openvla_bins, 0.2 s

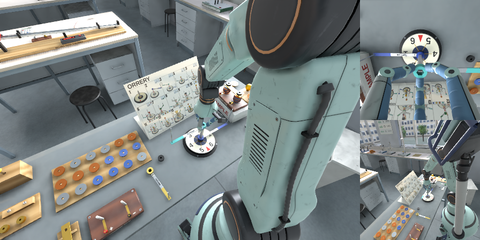R 104 20 683, 2 64 77, -100 5 -2, 23, tips 0 -19 146, 18 10 146, -17 10 145. Base. Camera 1540, 0 -63 -78

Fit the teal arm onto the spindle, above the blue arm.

128 137 139 128 127 126 16 128 128 128 128 128 128 128 128 128 128 128 128
